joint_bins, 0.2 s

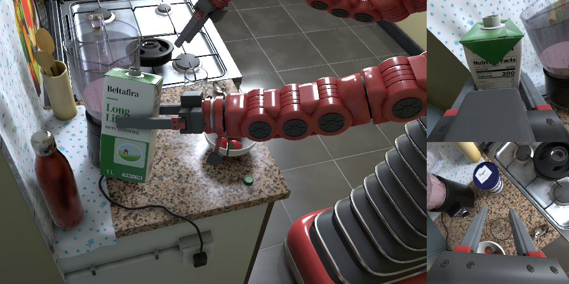R joints -9 14 29 23 46 -34 -127, 705 -313 235, 49 -12 -86, -68 -67 -29, 42. L joints 38 30 -30 -7 -3 6 -23, 895 17 319, 91 -37 -17, -41 -81 -41, 59. Torso joints 853. Camera 948 554 846, -25 -62 -74, -95 30 7

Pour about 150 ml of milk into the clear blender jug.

128 128 128 128 128 128 128 135 116 135 134 115 94 142 189 157 127
